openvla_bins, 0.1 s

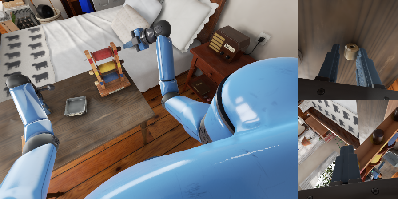R -123 -285 682, -81 7 58, 32 88 35, 0. L -587 61 728, -11 60 79, 58 69 -44, 31. Base. Camera 668, 0 -54 -84

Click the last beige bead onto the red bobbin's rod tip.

128 128 128 128 128 128 1 128 130 128 138 140 120 83 128 128 128
